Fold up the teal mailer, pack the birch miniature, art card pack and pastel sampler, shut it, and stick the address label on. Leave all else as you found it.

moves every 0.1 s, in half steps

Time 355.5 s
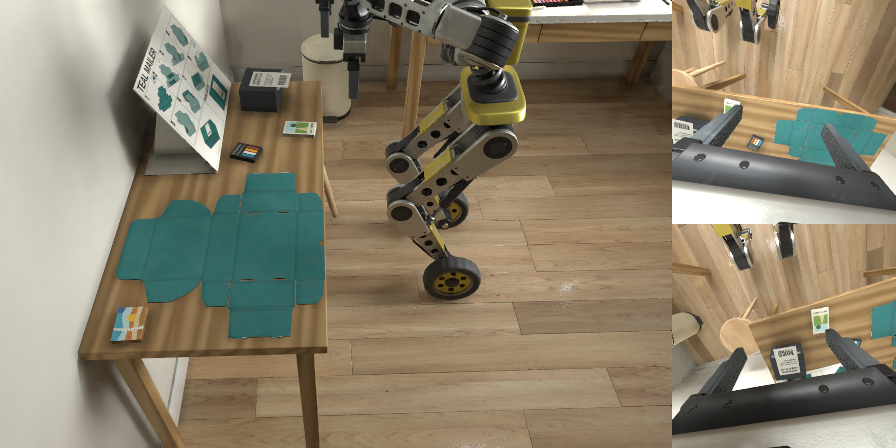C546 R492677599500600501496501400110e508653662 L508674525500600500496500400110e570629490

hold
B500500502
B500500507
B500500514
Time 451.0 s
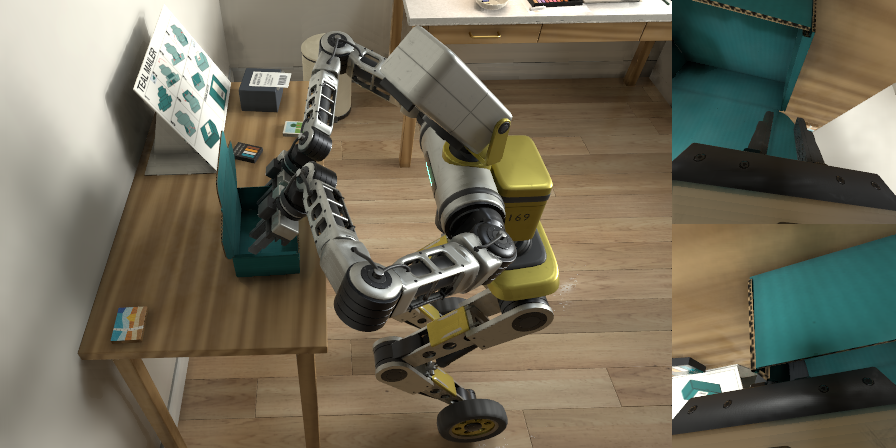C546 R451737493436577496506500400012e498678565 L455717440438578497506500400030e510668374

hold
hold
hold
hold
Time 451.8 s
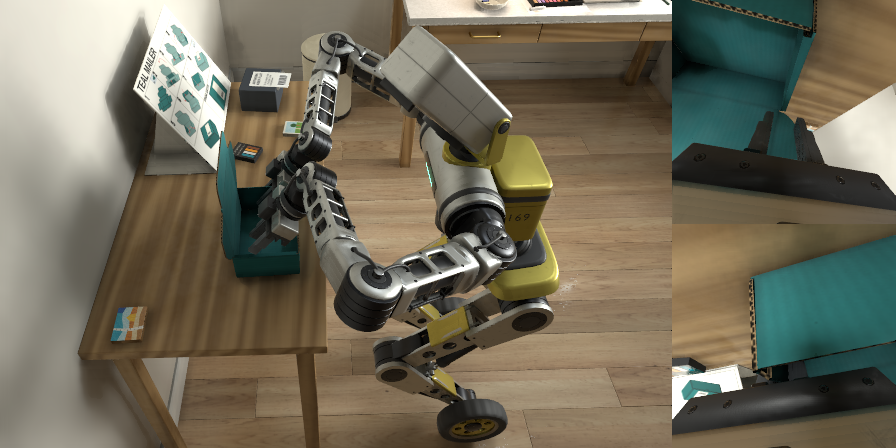C546 R451737493436577496506500400011e498678565 L455717440438578497506500400030e510668374

hold
hold
R499506499500500500500
hold
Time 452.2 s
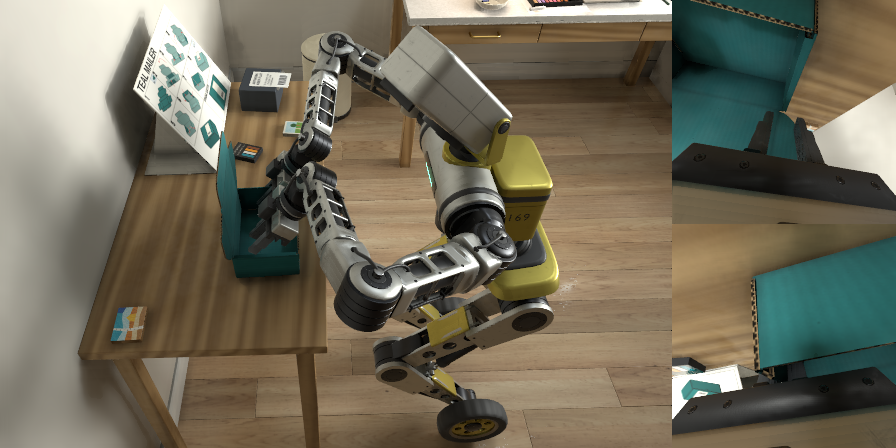C546 R451737493436577496507500400009e498678565 L455717440438578497506500400030e510668374

hold
hold
hold
hold
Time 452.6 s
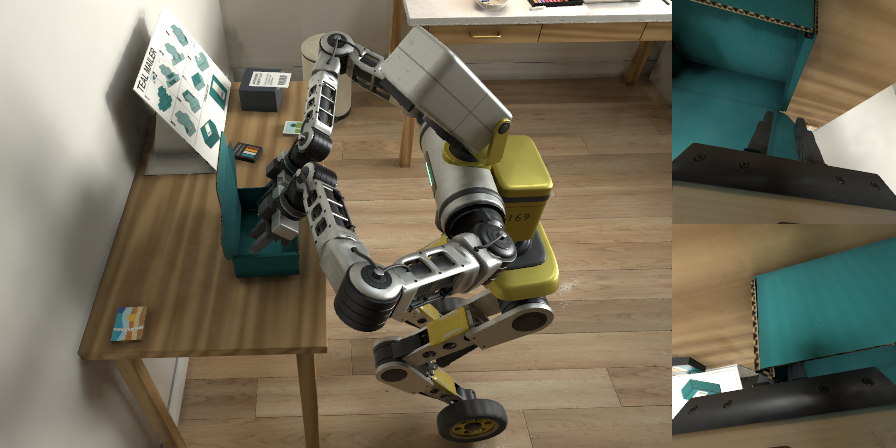C546 R451737493436577496507501400009e498678565 L455717440438578497506500400030e510668374

R500510497
R500516497
R500520497
R499526499
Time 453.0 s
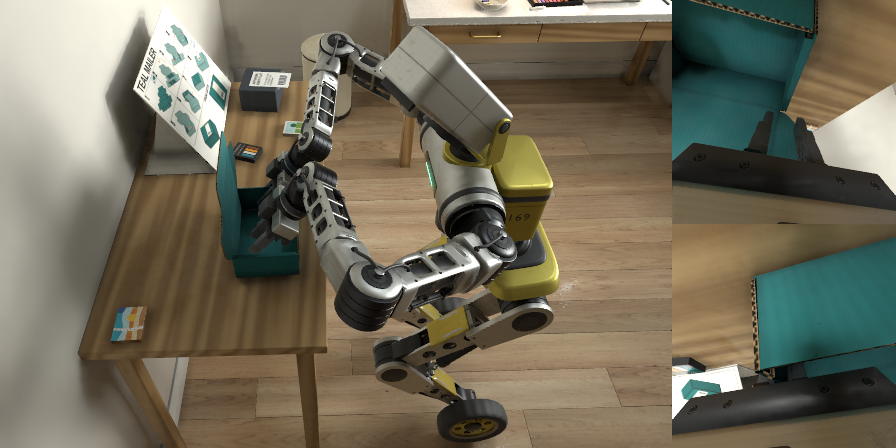C546 R451737493436576496507500400009e498679565 L455716440438578497506500400030e510668374

R499528499
R500530497
R500532497
hold
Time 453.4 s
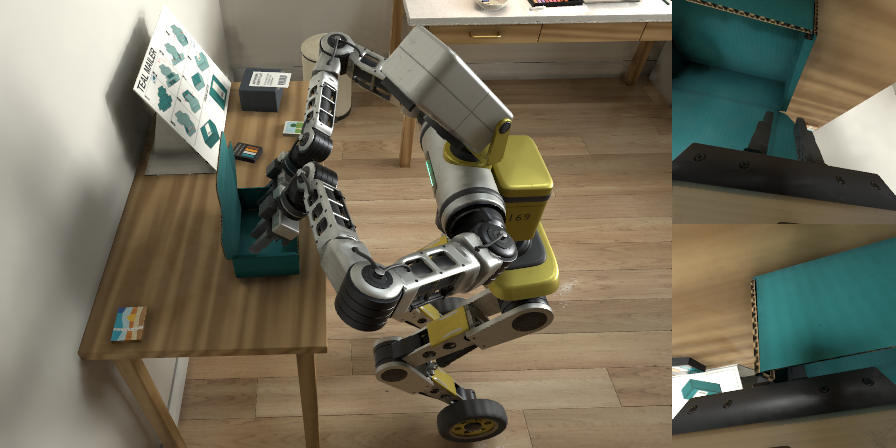C546 R451737493435576496506500400009e498679565 L455717440437578497506500400030e510668374

hold
R501532499500500497508
hold
R500536497
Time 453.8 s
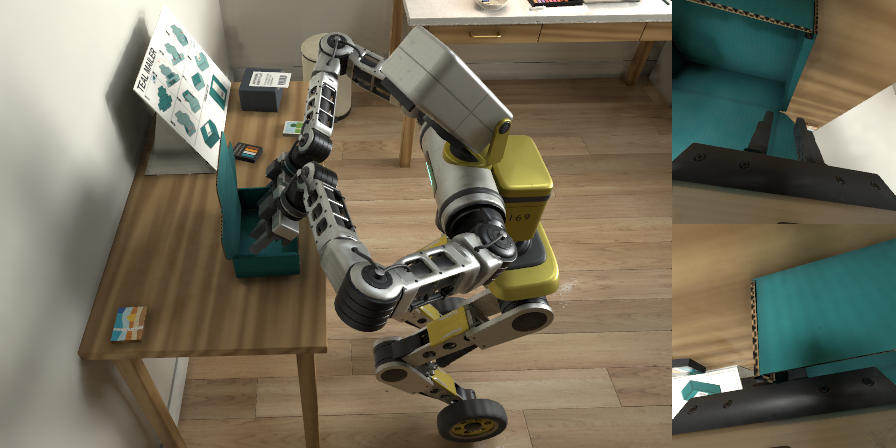C546 R451738493436577496506500400010e497679565 L455717440438578497506500400030e510668374

R499534499
hold
hold
hold
R497512500500498503516 L507500463
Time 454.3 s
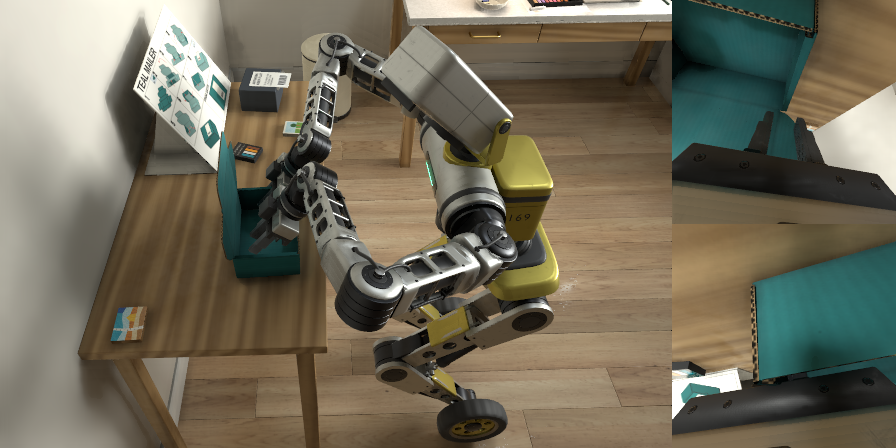C546 R451738493437578496506500400010e497679565 L455716440437578497506500400030e510668374

R499492499 L517498427500498497500
R501460499 L525496409
R507428502e514462506 L528494406499500496500e574516429
R511412503499502501500e520452506 L524496402499500496500e579518435
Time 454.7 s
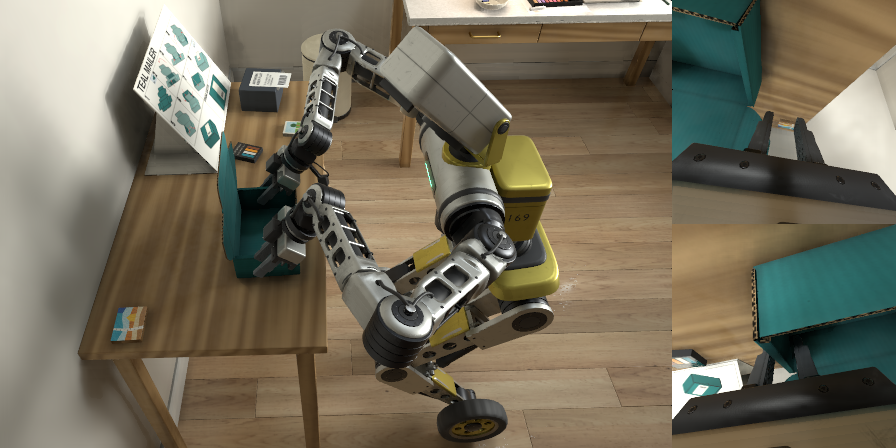C546 R452730493437577496507500400026e499675566 L460716422439579496507500400030e523672359

R514410506500502497540 L511500403499498496500
R515416522500502494540 L478506417500498494500
R517428542500504492531 L445510434500498494500
R519454564500504489500 L421514459499498496500
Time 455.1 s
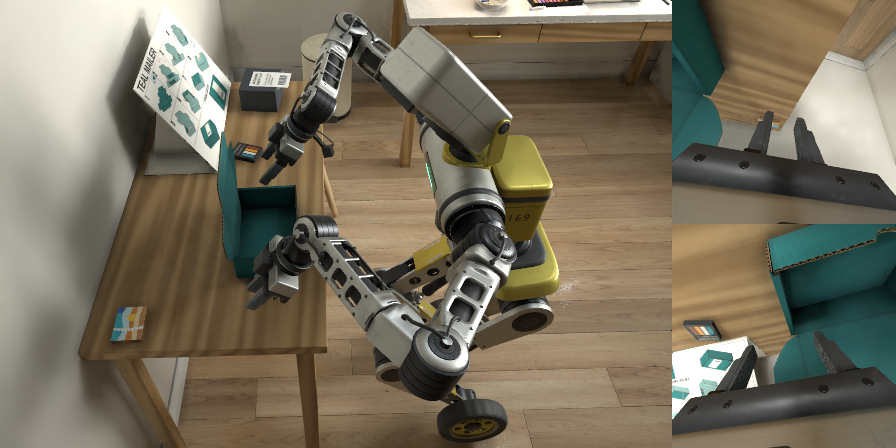C546 R456712498440580497505500400086e505668571 L456717404442581496507501400030e533677351

R519480580500504489500 L407516479499498496540
R518498590500504489500e557518565 L400516492500500497540e443492539
R517506593500504489500e561524561 L400516495500500497540
R516506591500504489500e560530556 L401516493499500499538
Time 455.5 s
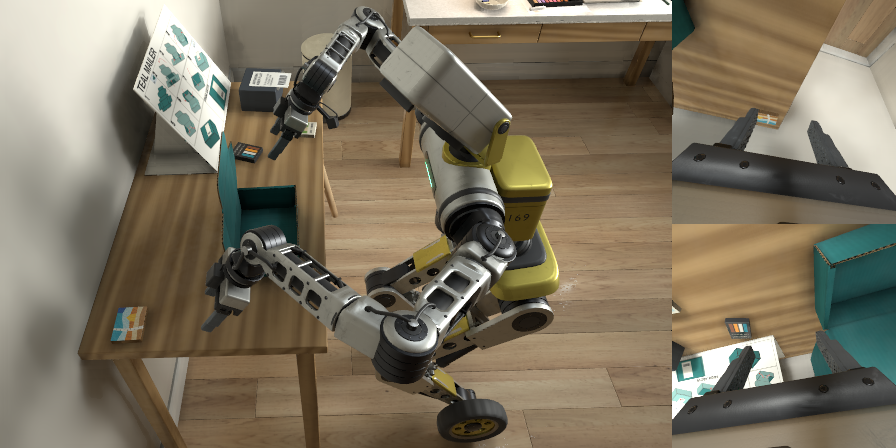C546 R459710515446584498502499400086e518672584 L437719401444583496508500400070e522676359

R516508591500504489500e559534549 L401518496
R518508590500504489500e559536543 L402520500
R518508590500504489500e561536539 L402522509
R516508591500504489500e558530531 L403524519501500501500
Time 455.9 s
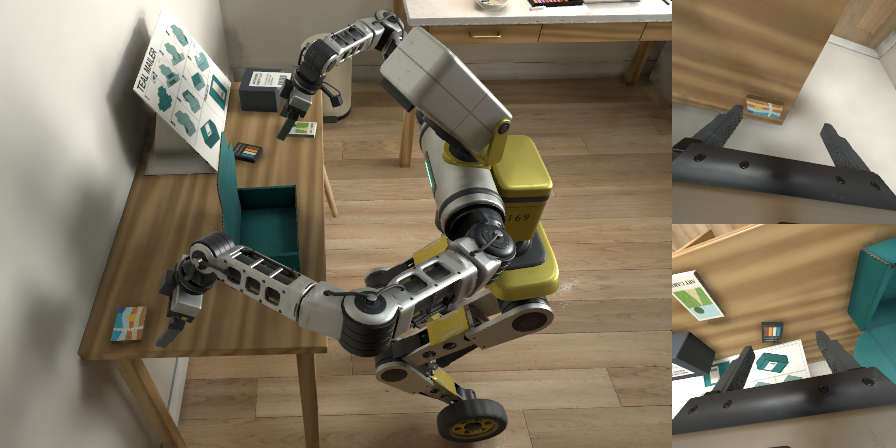C546 R463711535453588499500499400086e531679594 L416723399445583495508500400108e509679371

R516510591500504489500 L407526529
R516518588502504490500 L418528538
R516530586502506490500 L432526541
R515544578500506489500 L461516528
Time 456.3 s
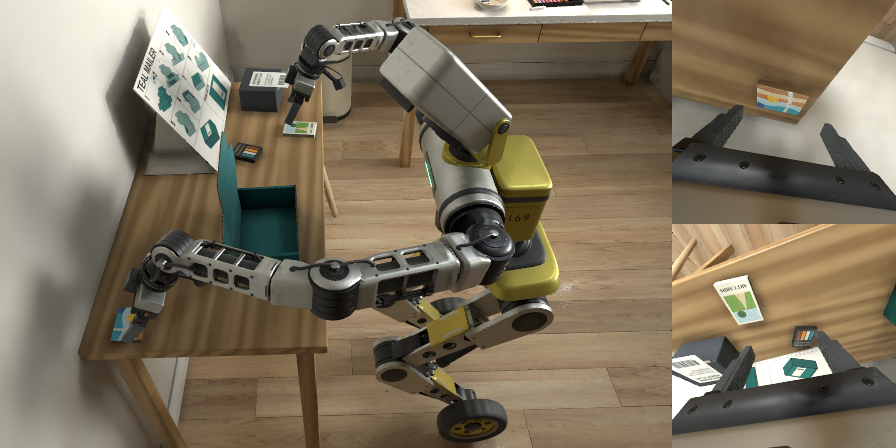C546 R467715557461592501496499400086e543687599 L396729406445583496508500400108e496686392

R514558569500504489500
R513562553502504490500
R511560539500504492500 L500500503500500500500
R505536523
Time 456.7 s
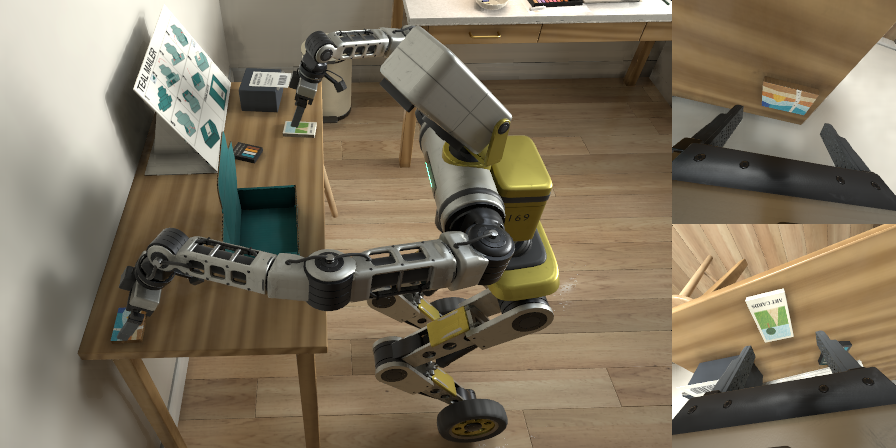C546 R470727568468595502494500400086e550692601 L394730407444583496508500400108e495686395

R501512507
hold
hold
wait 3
R501498501
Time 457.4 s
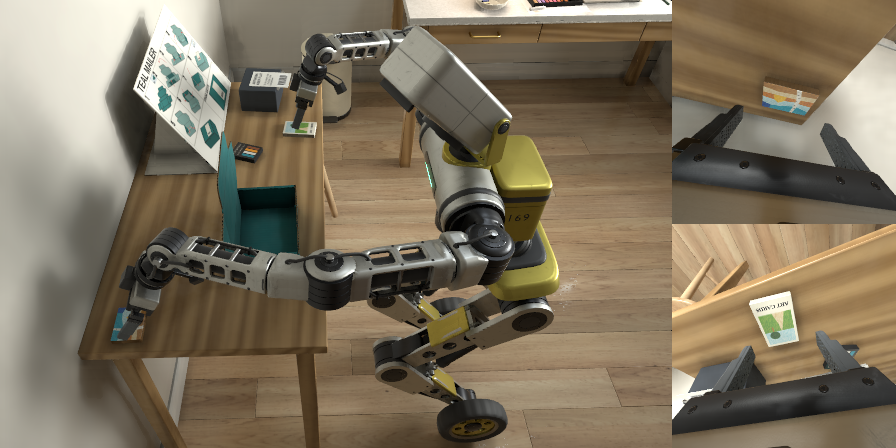C546 R471730570469595502493500400086e551693601 L394730407444583496508500400108e495686395

hold
hold
hold
L490522498
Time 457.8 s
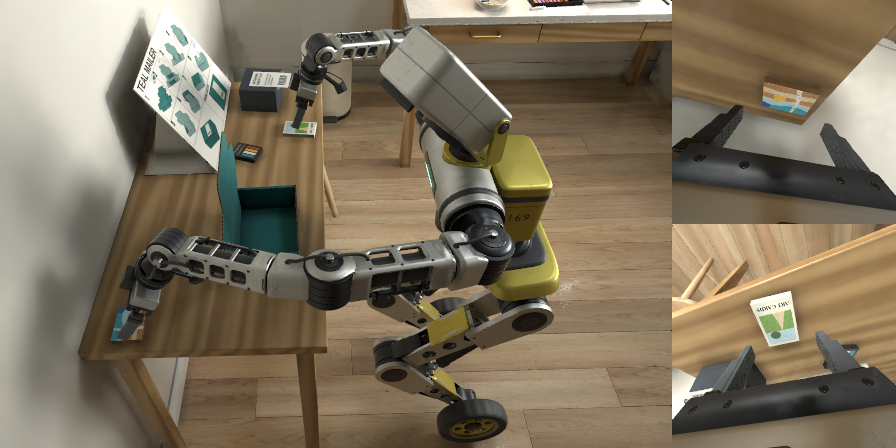C546 R471730570469595502493500400086e551693601 L394730407444583496508500400108e495686395

L482542495
L486550497
L496538498
L500526500
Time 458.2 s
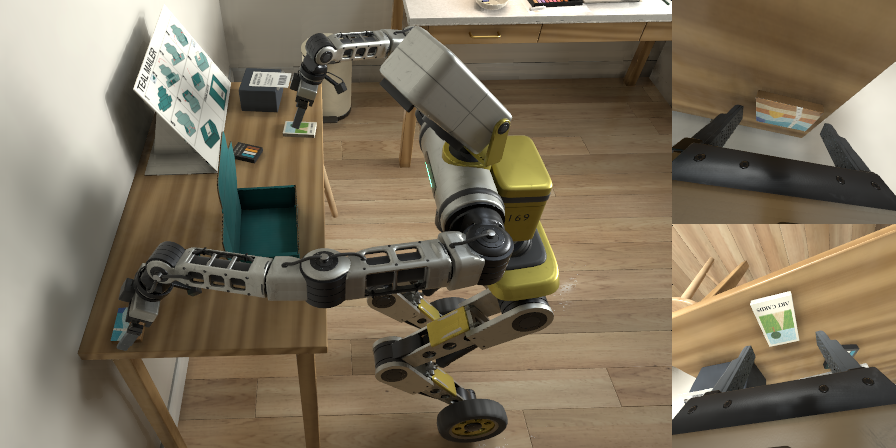C546 R471730570469595502493500400086e551693601 L391739407444583496508500400108e494692400

L501516499
L500508500
hold
L500500500
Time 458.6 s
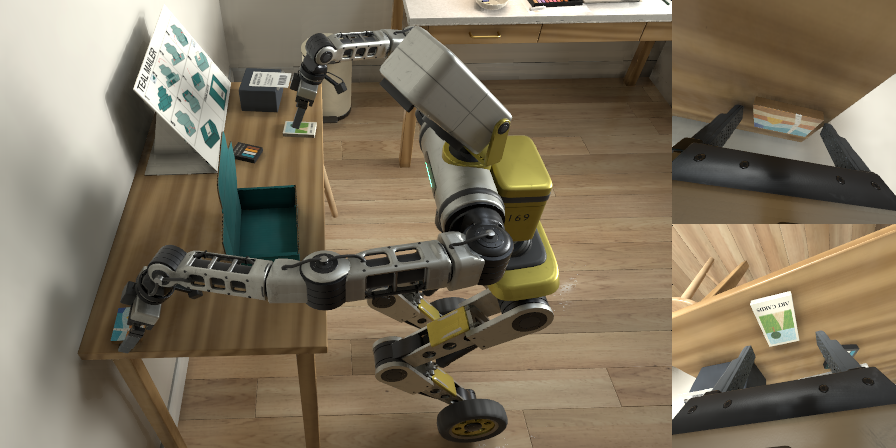C546 R471730570469595502493500400086e551693601 L391741407444583495508500400108e494693400

L500498500500502500462
hold
hold
hold
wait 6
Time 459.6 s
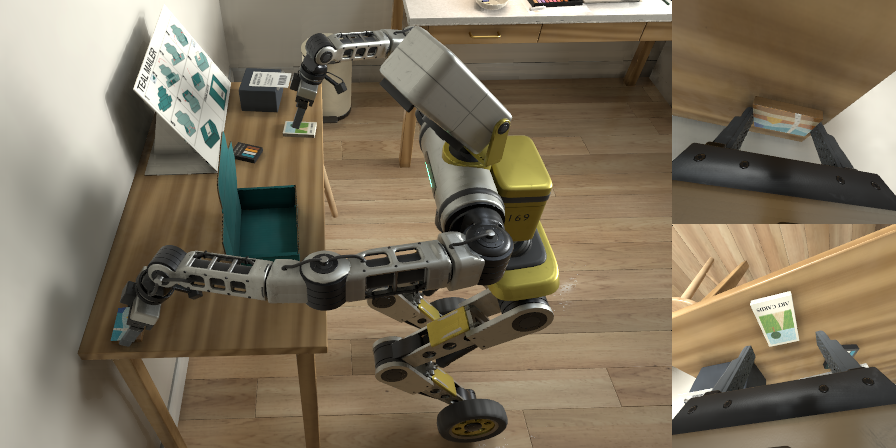C546 R471730570469595502493500400086e551693601 L391741407444583496507500400079e494693400

L514466495
L532438487
L552434474500498500500e539446410
L568452467
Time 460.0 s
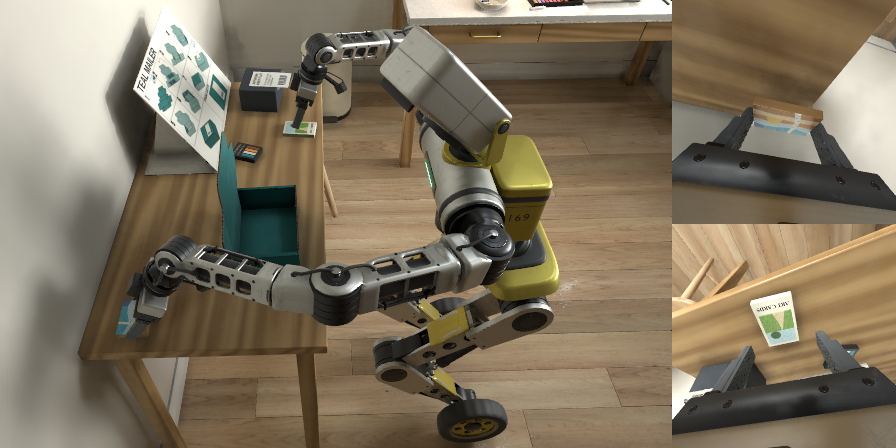C546 R471730570469595502493500400086e551693601 L398731404444583496508500400079e498686387

L582464468
L589470478500500500500
L592474491
L592476499e561476439
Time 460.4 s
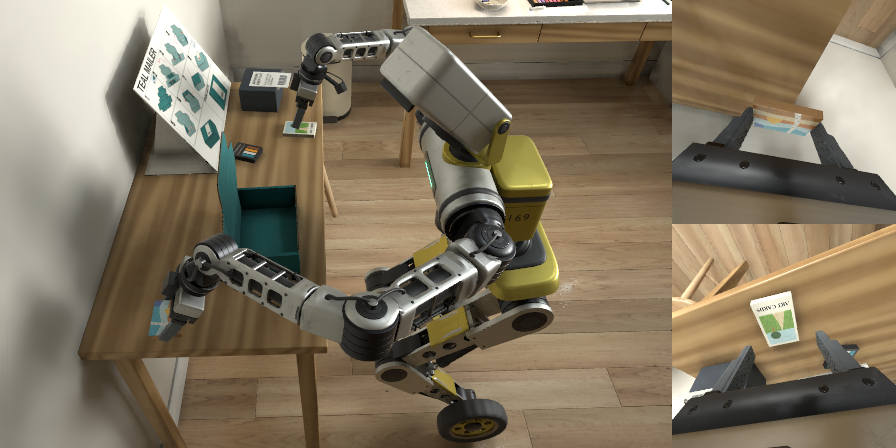C546 R471730570469595502493500400086e551693601 L419724399444582495508500400079e511680368

L593478504
L593480507
L593480509
L593480509500498500500
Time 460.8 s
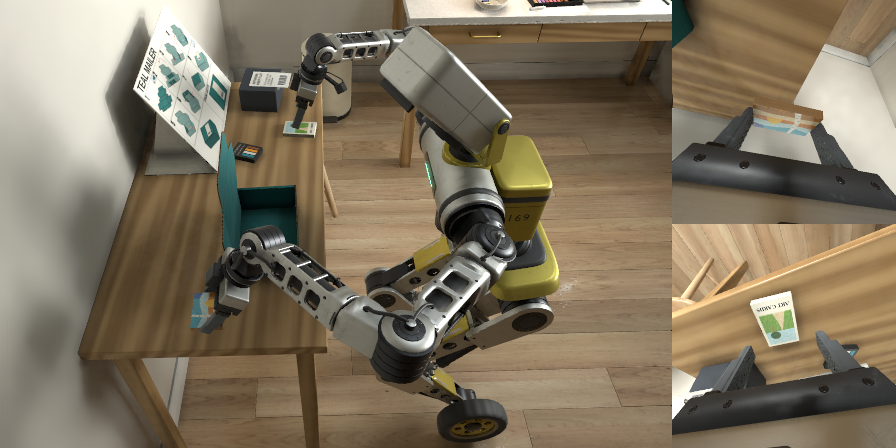C546 R471730570469595502493500400086e551693601 L437720401444583496508500400079e523677358

L595480508e552492468
L592480511
L585480528
L575482545
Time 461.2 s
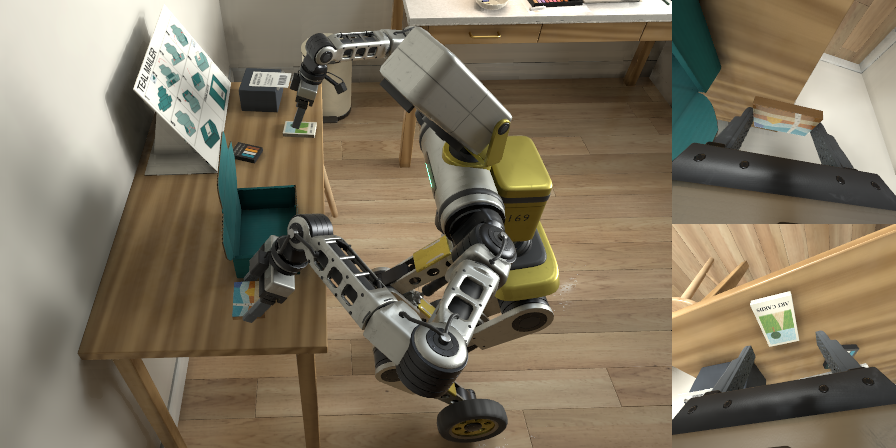C546 R471730570469595502493500400086e551693601 L459715406444583495509500400079e533676352

L550486569
L525492586e450466540
L505496594e435460560
L493496596e434464567
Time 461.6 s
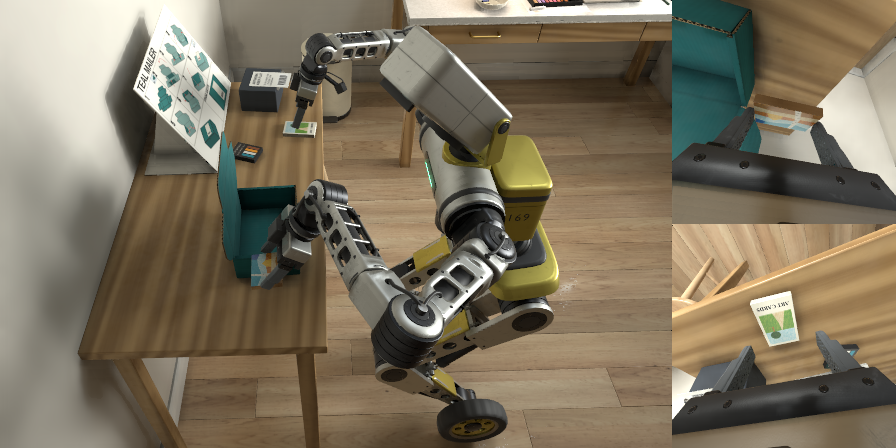C546 R471730570469595502493500400086e551693601 L463713424444583495509500400079e524669359

L489496597e435470574
L488498596e440476577
L488502593e446480580
L486506594
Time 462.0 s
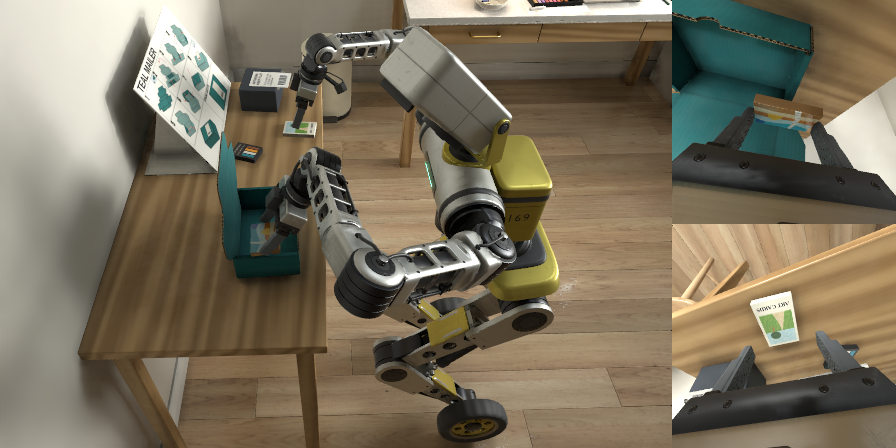C546 R471730570469595502493500400086e551693601 L461713442445583494509499400079e511663377

L483510594501500501500
L482518590
L483522581
L484522569e475508567
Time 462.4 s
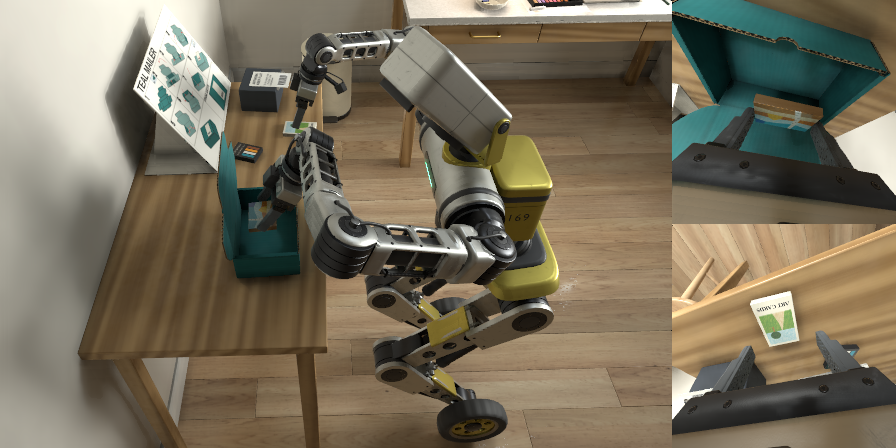C546 R471730570469595502493500400086e551693601 L456717464444583494510500400079e501664395

L490514539501500499500e488502541
hold
L500500500
hold
L500502500
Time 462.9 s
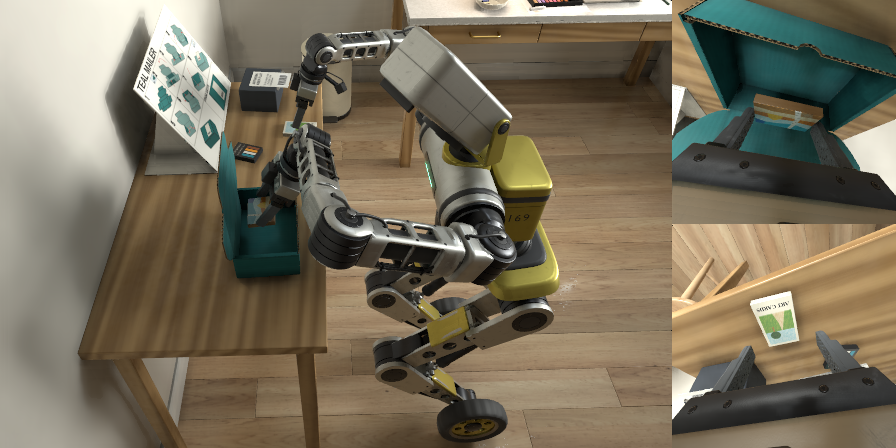C546 R471730570469595502493500400086e551693601 L455718467445583495510500400079e500664400

L502512496
L503528494
L503550497
L500566500
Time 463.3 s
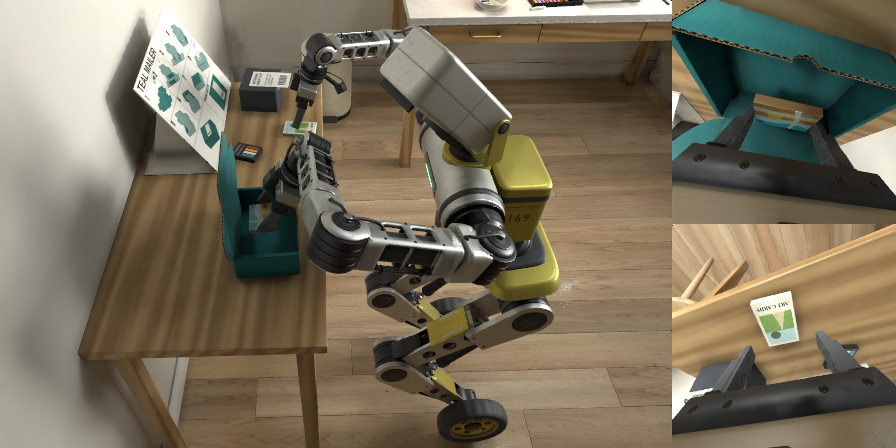C546 R471730570469595502493500400086e551693601 L456725466445583495510500400079e499667400

L500574500
L501570501501502501500e488530505
L501550501
L500526500
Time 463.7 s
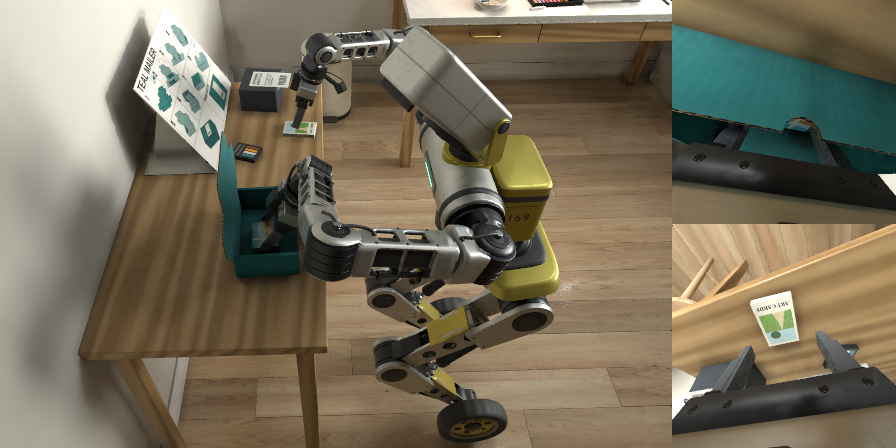C546 R471730570469595502493500400086e551693601 L456739466444583495509500400079e496674401

hold
L500504500499500499518
hold
L499504499
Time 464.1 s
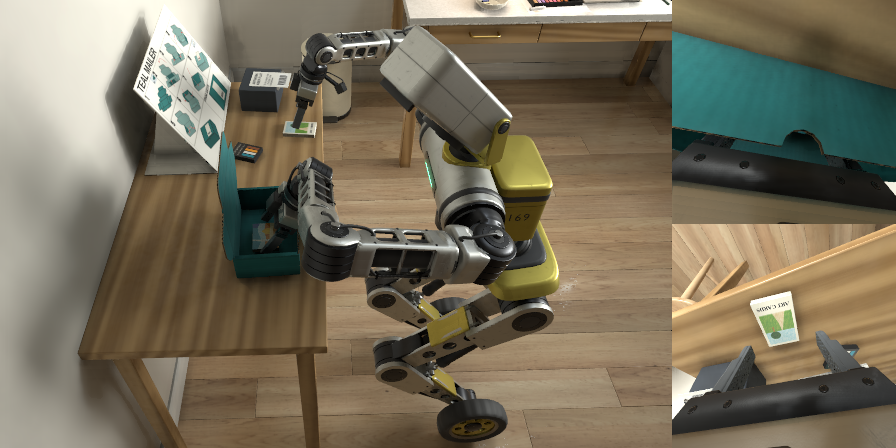C546 R471730570469595502493500400086e551693601 L456740466444583495509500400097e496674401

hold
hold
hold
R503524503 L503460500
